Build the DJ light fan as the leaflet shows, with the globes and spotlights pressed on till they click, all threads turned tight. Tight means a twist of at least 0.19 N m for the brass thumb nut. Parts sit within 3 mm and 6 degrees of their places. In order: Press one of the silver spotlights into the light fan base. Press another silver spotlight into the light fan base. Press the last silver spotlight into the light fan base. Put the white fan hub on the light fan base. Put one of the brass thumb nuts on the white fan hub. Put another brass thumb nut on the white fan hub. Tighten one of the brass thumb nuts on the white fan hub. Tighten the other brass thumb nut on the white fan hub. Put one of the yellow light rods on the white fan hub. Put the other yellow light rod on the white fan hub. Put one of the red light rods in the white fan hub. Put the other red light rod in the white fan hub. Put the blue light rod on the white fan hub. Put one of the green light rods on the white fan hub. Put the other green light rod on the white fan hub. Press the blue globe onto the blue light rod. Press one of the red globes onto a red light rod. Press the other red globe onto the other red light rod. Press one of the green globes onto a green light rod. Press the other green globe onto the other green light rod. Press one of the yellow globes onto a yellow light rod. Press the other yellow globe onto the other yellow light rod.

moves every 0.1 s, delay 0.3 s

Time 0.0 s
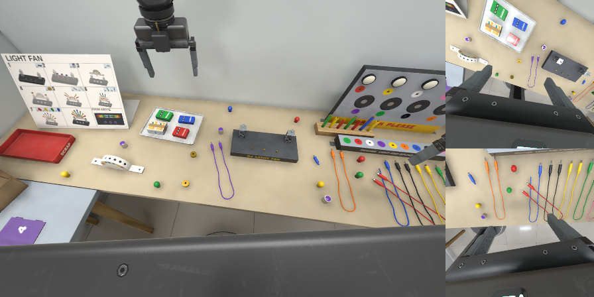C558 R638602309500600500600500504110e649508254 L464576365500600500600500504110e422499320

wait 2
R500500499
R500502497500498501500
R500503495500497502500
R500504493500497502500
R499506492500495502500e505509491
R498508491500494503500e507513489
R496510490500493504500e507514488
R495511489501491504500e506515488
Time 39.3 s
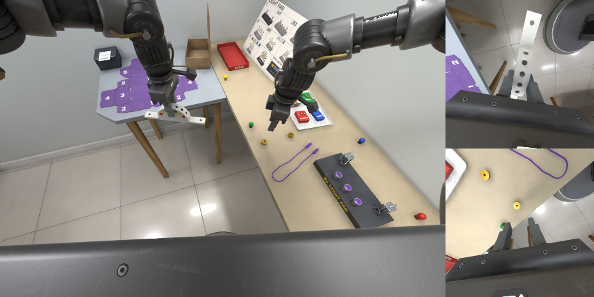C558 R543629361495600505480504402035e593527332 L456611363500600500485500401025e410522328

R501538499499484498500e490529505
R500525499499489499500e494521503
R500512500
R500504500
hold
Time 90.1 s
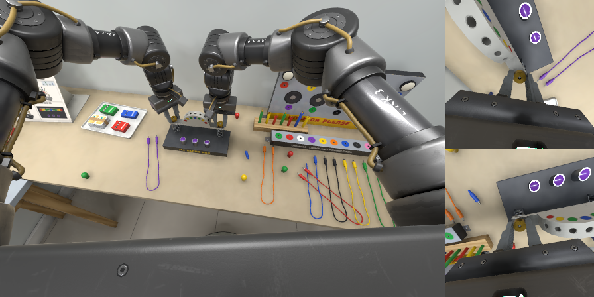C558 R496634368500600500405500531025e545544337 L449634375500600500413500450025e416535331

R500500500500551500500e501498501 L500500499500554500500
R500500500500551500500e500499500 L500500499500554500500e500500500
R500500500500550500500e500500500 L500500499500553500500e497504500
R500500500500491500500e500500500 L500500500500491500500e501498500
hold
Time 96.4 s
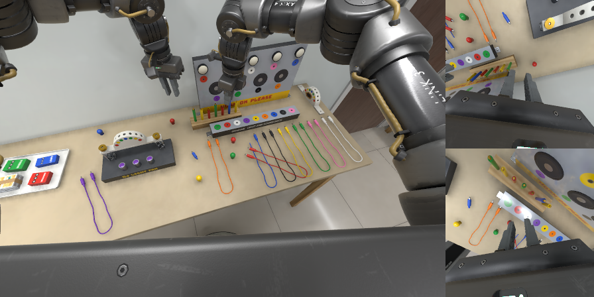C558 R504616381494599508542495591020e555532338 L455604378505600502403504524020e417520328

hold
hold
R505501504501503501500 L505494495500488499500
R512504510501507502500 L512488490499476497500e494491496
R520510517502512504500 L519491487499468496500e495494497
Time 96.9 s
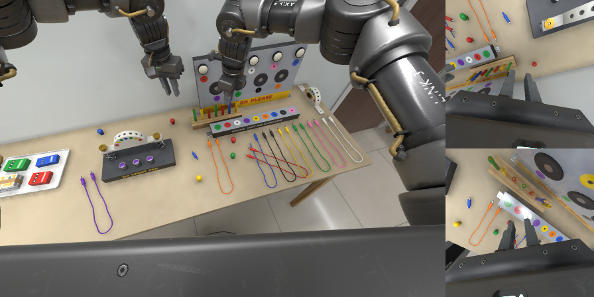C558 R504616381494599508542495591020e554532337 L455604378505600502403504524020e417520328

R525517524503516505500 L525499487498464496500
R527522531503519506500 L526511495497462495500
R523524534503519507500 L523519504497462495500
R512523531502517506500 L519525511496461494500
R499518525502514505500 L515525514496462494500
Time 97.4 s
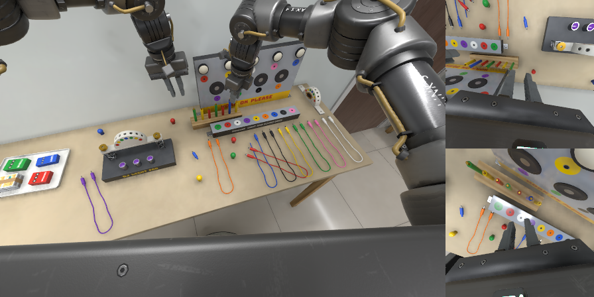C557 R513621390490599513560495580020e562539339 L464602373510599503404510475020e415521329

R490512516502511504500 L511524516495462494500
R487508508501508503500 L509524516495462494500
R491505503 L508525517495462494500
L508525519494462494500
R500500500501500500500 L507525519493463494500
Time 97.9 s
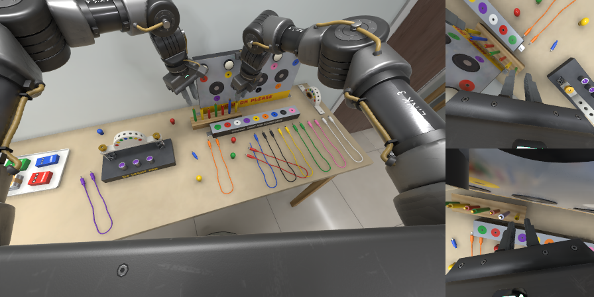C558 R515631403485597520579500561020e558548339 L473614380517598504445513418020e421536332

L505525518493464495500
L504523515494468495500
L502518511496475496500
L500511507498485497500
L496508505497494499500
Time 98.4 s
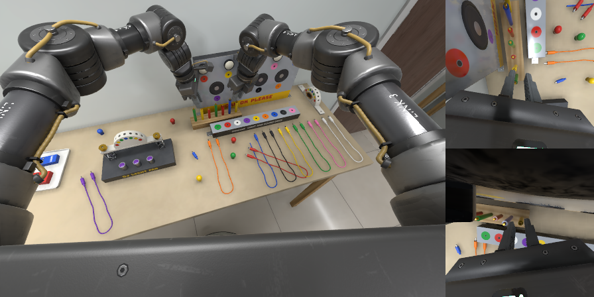C558 R514631403484597521580500560020e557549339 L476628389523597506510504401020e429550334

hold
L495505504
hold
hold
hold
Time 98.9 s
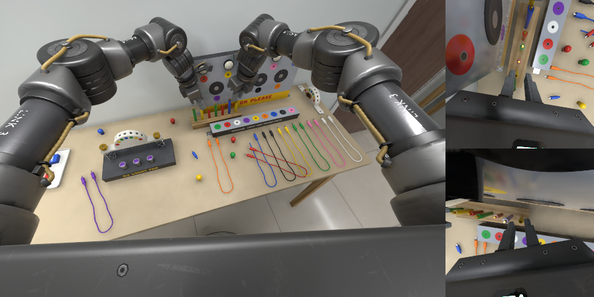C557 R514631404484596521580500560020e557549340 L478631391525596511529504404020e428553335

hold
R499503504
R498504506
hold
hold
hold
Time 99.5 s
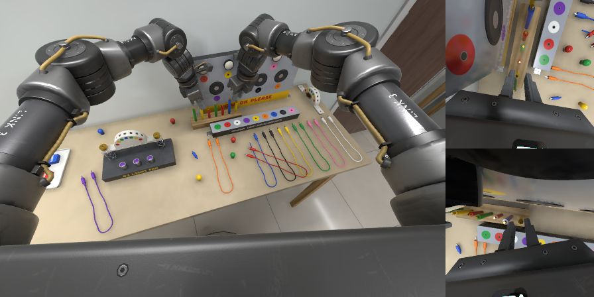C557 R513631404484596521580500560020e556549340 L477631392524596512529504404020e427553335

R500510503 L493508505494500499500
R499519504 L491513507493500499500
R499526504 L491519507491500499500
R498529506 L491526506490499499500
R499507508 L498507508498501500500
L497508509499500500500
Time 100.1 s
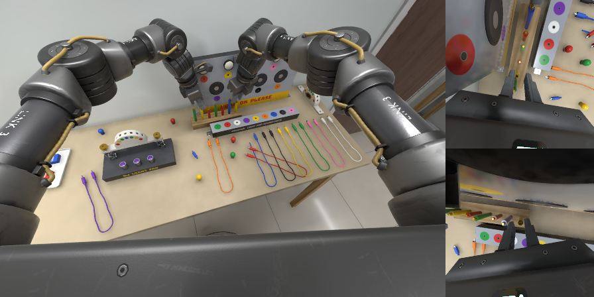C557 R513636406484596522580500560020e553554342 L477631395525596513530506405020e429554337

R496497508
hold
hold
L497504502
R502502503 L497505503
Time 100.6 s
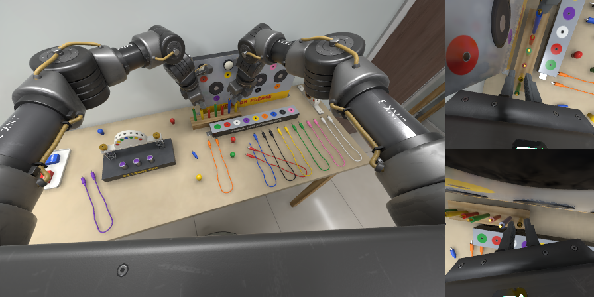C557 R513636405484596521580500560020e554554340 L478632395523595523531515406020e424555335

L497505501
R500503503 L499505496492499499500
L499505491491496499500
L500504491490492499500
L499501493491488499500
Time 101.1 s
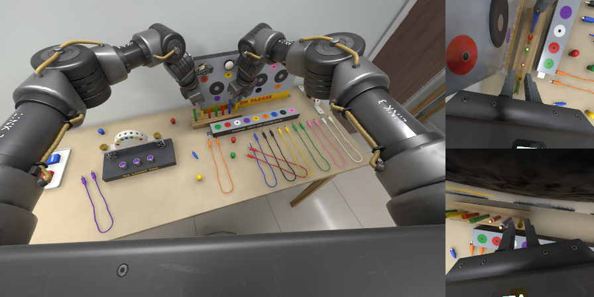C557 R514637405484596521580500560020e554553340 L478632393524595519532511406020e424555334

L498501498492486499500
R499499499 L495503503493485500500
L494503506495487500500
L495503507497491500500
L497501504498496500500
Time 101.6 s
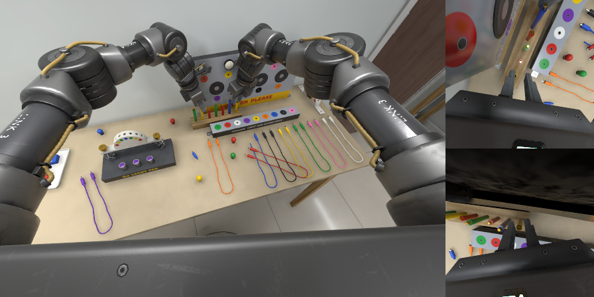C557 R514637404484597521580500560020e554553339 L477633390523597510550497413020e430556334

hold
L500499500
hold
L501500500
L501500500
